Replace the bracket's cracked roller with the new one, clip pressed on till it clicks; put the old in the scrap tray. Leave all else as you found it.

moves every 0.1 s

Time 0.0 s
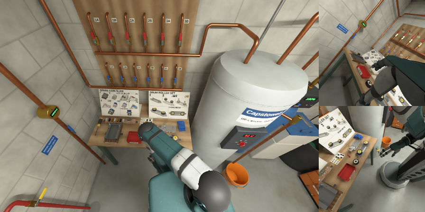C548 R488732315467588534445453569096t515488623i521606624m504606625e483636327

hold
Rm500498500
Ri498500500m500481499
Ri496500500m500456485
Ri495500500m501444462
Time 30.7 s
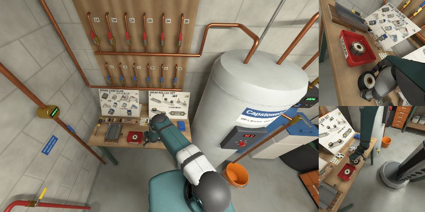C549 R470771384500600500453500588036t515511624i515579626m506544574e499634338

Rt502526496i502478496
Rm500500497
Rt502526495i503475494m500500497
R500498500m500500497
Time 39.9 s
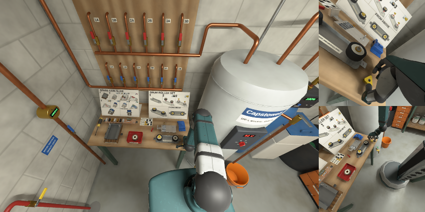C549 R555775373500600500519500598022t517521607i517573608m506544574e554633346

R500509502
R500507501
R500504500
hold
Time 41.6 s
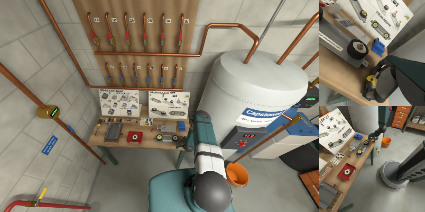C549 R555777374500600500519500598012t518527606i518565608m506544571e554636346

R500482500m500500497
R500472500m500500497
R499466501500499500500
R492468505500497500500m500500497
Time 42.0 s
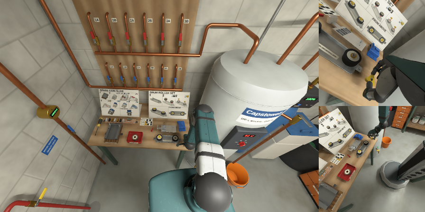C548 R554765374500600500519500598012t517527607i519565608m506544567e554626348

R483475510499495500500
R473486516499493500500m500500497
R466495519500491500500
R465500519500491500500
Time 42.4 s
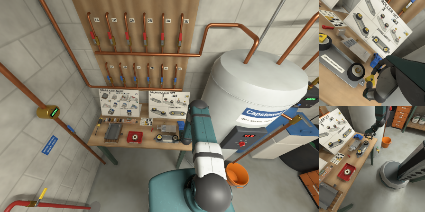C549 R545760379500600500509500600012t517528607i519565608m506544564e546619349

R469501517500493500500m500501498
R478505512500495500500
R486508507500497500500
R493506503
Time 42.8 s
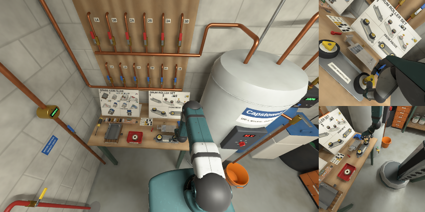C549 R536762385500600500501500600012t517528607i519565608m506545562e539621350

hold
hold
R500500500
R500501500t501509496i501489495
R501502500t501513494i501486492
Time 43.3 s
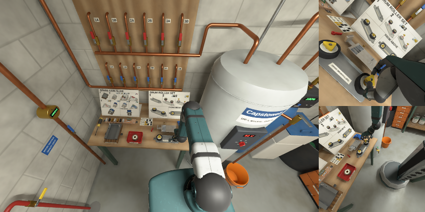C549 R535763385500600500501500600012t518527607i518565608m506545562e539622350

R501503500i502485492
R501504500t501515493i503484492
R500505500
R500505499
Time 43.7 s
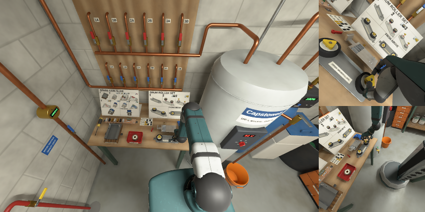C548 R535764385500600500501500600012t518527607i518565608m506545562e539623349

R500505500
R500505500
R500504500
R500504500
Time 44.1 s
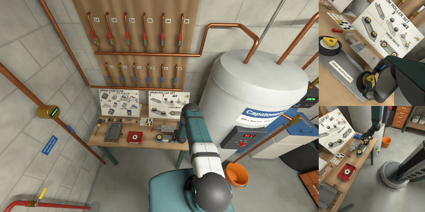C549 R535766385500600500501500600012t518527607i518565608m506545562e539625349

R500505500
R500506500
R500507500
R500509500500500500500
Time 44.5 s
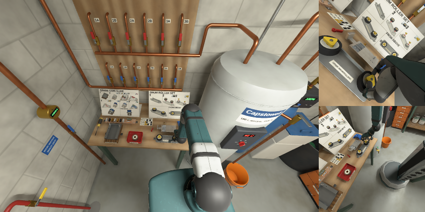C548 R535767386500600500501500600013t518527606i518565608m506545562e539626350

R500510500
R500511500
R500512500
hold
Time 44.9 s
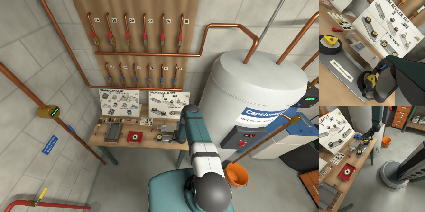C548 R535767386500600501501499600013t518527606i518565607m506545562e539627350

hold
R500507500
R500504500
R500501500
R500499500
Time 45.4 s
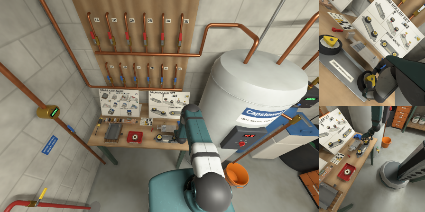C548 R535767385500600500501500600013t518527606i518565607m506545562e539626349

R500499500
R500498500
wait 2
R500500500t500512495i502488495
R500501500t500504498i501496498
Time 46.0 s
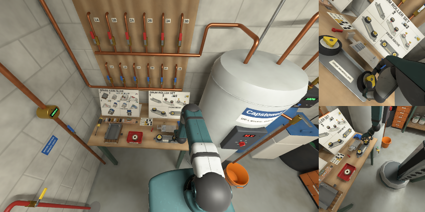C549 R535767385500600500501500600013t518527607i517564608m506545562e539626349

Rt500499500i500501500
Rt500496501i500503500
Rt499494500i499505500
R501499500t496486504i497518504m500499505
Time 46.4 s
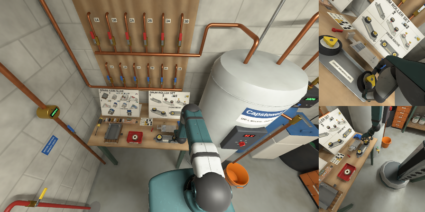C549 R535767385500600500501500600017t518524608i517567608m506545562e539626349

R501490500t498484511i497524515m500499506
R500480499t499477516i499528516m500501507
R500468496t500481513i500517511m500500506
R500459492t502487506m500500506
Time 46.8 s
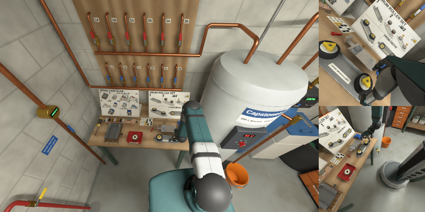C549 R535759384500600500501500600056t516500623i515598625m506545570e539619350

R499456483t499495501m500499504
R498460472
R498467463m500500501
R498473458
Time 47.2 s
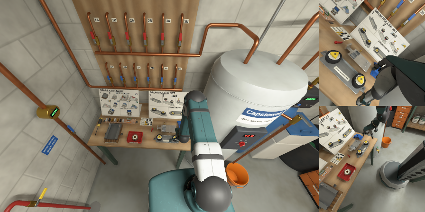C548 R535742374500600501501499600060t515496624i515598625m506544574e539602348

R498478459
R498481464
R499486472499499500500
R499491481
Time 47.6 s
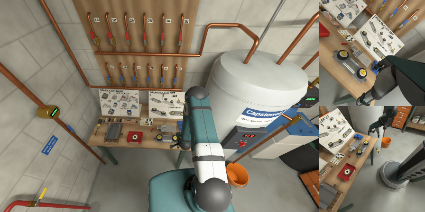C548 R534734359500600500501500600061t515495624i515598625m506544574e538595347

R499496490
R500499497500500500500
hold
R500500500
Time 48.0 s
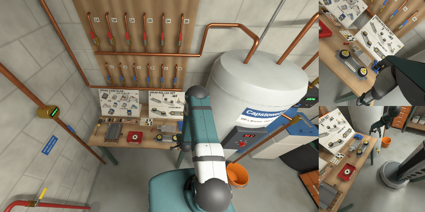C549 R534733357500600500500500600061t515495624i515598625m506544574e538594346

hold
hold
hold
hold
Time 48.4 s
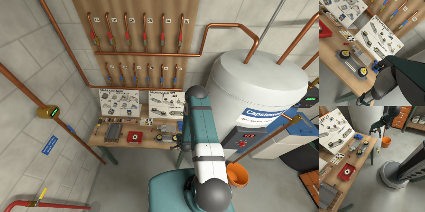C549 R534733357500600500500500600061t515495624i515598625m506544574e538594346

hold
hold
hold
hold
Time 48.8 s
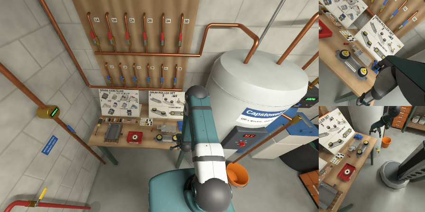C549 R534733357500600500500500600061t515495624i515598625m506544574e538594346

done
